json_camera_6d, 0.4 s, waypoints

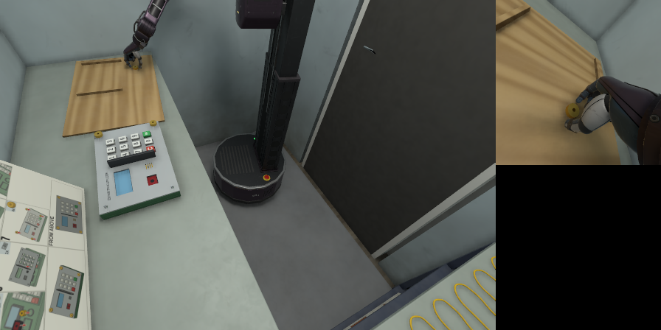R -553 -487 1167, -7 64 77, -100 -6 -4, 22, tips 13 15 105, 13 64 105, 5 36 62, -9 34 55, -18 32 50. Base. Camera 1501, 7 -64 -77
{"arm": {"position": [-0.553, -0.487, 1.167], "rotation": [-0.022, 0.768, -0.640, -0.997, -0.062, -0.041], "gripper": 0.022, "thumb": [0.013, 0.015, 0.105], "index": [0.013, 0.064, 0.105], "middle": [0.005, 0.036, 0.062], "ring": [-0.009, 0.034, 0.055], "little": [-0.018, 0.032, 0.050]}, "base": [0.000, 0.000, 0.000]}

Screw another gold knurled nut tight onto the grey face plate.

{"arm": {"position": [-0.554, -0.484, 1.172], "rotation": [-0.023, 0.768, -0.640, -0.997, -0.064, -0.042], "gripper": 0.021, "thumb": [0.013, 0.018, 0.105], "index": [0.013, 0.061, 0.105], "middle": [0.006, 0.036, 0.062], "ring": [-0.009, 0.034, 0.055], "little": [-0.017, 0.032, 0.049]}, "base": [0.000, 0.000, 0.000]}
